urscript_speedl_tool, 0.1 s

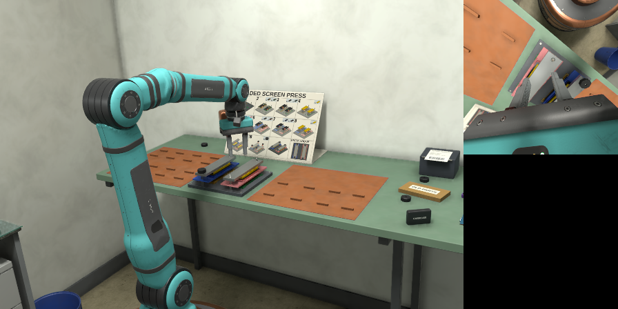R -15 538 1628, -1 100 0, -96 -1 -27, 42. Base. Camera 683, -2 32 95, 100 7 0

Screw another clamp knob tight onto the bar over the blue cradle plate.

speedl(in_tool([0.135, -0.198, 0.005, 0.00, -0.04, -0.04]), a=5)
rq_move(157)
set_base([0.000, 0.000, 0.00])
